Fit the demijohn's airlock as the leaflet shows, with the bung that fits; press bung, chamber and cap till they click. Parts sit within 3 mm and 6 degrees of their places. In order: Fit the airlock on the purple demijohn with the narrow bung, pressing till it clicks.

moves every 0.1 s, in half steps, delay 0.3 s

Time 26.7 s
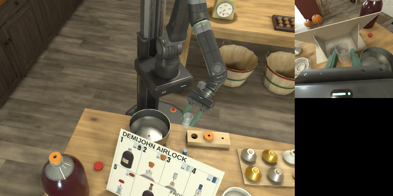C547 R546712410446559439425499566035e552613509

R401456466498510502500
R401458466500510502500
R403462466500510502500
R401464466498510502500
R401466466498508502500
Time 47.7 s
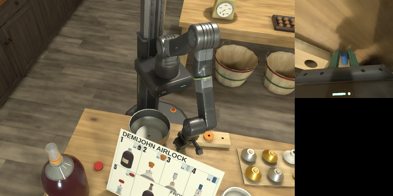C547 R553779423491598515416500446020e562644464

R500474500494500496500
R502450496490502492500
R500428490482506486500
R496420484474506483500
R490414480470508481500
R483412476468508479500
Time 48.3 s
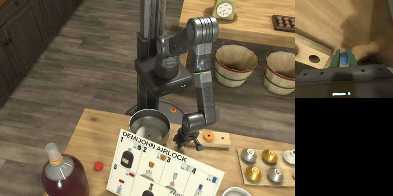C547 R553773422495599510415501447020e560640468

R475412475468508479500
R465412475468508481500
R453410477468510483500
R442410479466510485500
R432412481466512487500
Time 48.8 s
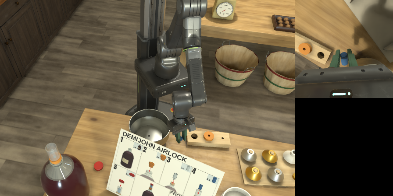C547 R549750415513597481412503452020e550624486

R424414482468512487500
R420418484470512489500
R416422484472512491500
R412426486472514493500
R410428486472514493500
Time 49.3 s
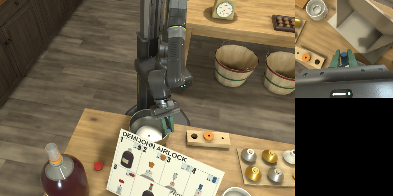C547 R531726409522584451408502461020e538614503

R408430486472512493500
R406434486474512495500
R402438484476512495500
R402442482476512495500
R398448480476512497500
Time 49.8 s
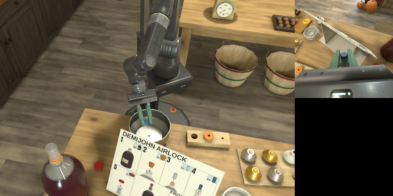C547 R509709406521569431404500471020e530611513

R396452480476512497500
R396454482476512497500
R396458482476512497500
R394460480478512496500
R394462480478512498500
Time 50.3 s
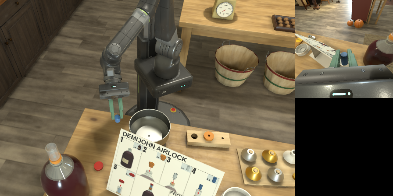C547 R479693400515549414401500483020e521613513

R392464480478512498500
R394466480478512498500
R398468480480510498500
R408470484482508500500
R430476487484508500500
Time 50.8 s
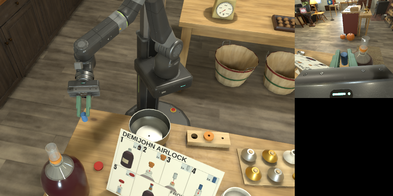C547 R450683394506530405400500493020e507618508

R452482493488506500500
R476490497494504500500
hold
hold
hold
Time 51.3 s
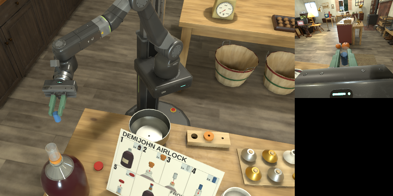C547 R430677390500517402400500500020e495625504

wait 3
R504500502
hold
R504498500
hold
hold
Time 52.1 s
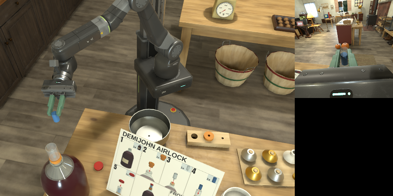C547 R430677390500517401400500500020e495625503

R501498476
R501498450
R503500432
R503500430500500500500
R503500432
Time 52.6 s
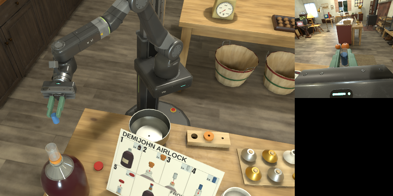C547 R430677386500517401400500500020e494626502

R503502434
R503514448
R501526466
R500530484500500500500
R502530496
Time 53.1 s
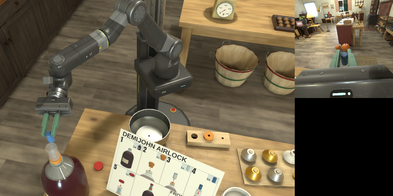C547 R430678368500518402400500500020e492633491

R502526502
R502526504
hold
R502504502
hold
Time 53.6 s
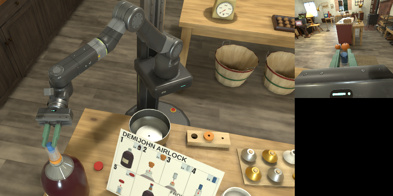C547 R430686364500518402400500500020e490638486

hold
hold
hold
R502496502
hold
hold
hold
R502498502500500500525
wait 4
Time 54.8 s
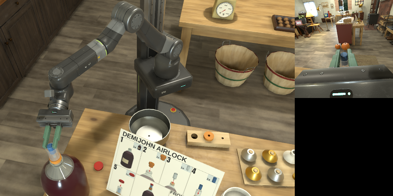C547 R430687364500518402400500500020e489639486

hold
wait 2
R500482518500500500524
R501472536
R505488560504496502500
R510522572510492502500
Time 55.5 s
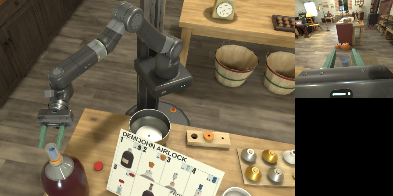C547 R430687364500518402400500500045e489639486

R516556572514490502500
R523580566514490502500
R527596557514490502500
R529598553512490500500
R529600549512490500500
